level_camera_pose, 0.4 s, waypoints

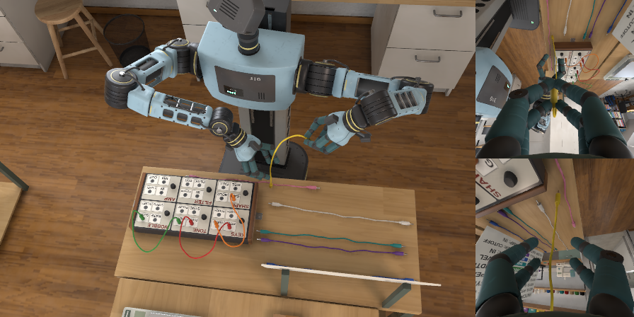R -1 1226 638, 58 74 -33, 48 1 88, 47, tips 19 -32 131, 19 31 131, -19 32 131, -19 -31 131. L 126 1033 614, -62 78 8, -15 -1 -99, 0, tips 18 5 131, 19 -6 131, -19 -11 130, -19 8 130. Base. Camera 1383, -7 87 48, 100 8 0
R500806409558574467548501588047t500500500i500500500m500500500r500500500 L532758404438578508485499401000t500500500i500500500m500500500r500500500 B500500500

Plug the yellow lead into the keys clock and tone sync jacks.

R501810411559574468547501588047 L525736405435576509486499401000t500492496i500514493m500510496r500490496
